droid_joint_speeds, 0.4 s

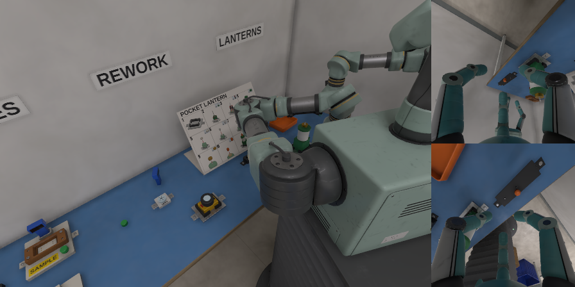R joints 100 42 -105 93 -113 98 -22, 534 -252 147, 0 0 -100, -75 -66 0, 45, tips 0 -31 146, 26 15 147, -26 16 146. L joints 80 -3 -80 123 -157 119 166, 339 -147 171, 26 -32 -91, 11 95 -30, 64, tips 0 40 147, 35 -20 147, -35 -20 146. Torso joints 358. Base. Camera -207 374 717, 77 -10 -63, -21 -97 -10

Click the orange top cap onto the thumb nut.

[-0.31, 0.07, -0.07, -0.25, -0.01, -0.35, -0.55, 0.68, 0.000, 0.000, 0.000, 0.000, 0.000, 0.000, 0.000, 0.000, 0.000, 0.00, 0.00, 0.00, 0.00, 0.00, 0.00, 0.00, 0.54, 0.000, 0.000, 0.000, 0.000, 0.000, 0.000, 0.000, 0.000, 0.000, 0.000, 0.000, 0.000, 0.000]
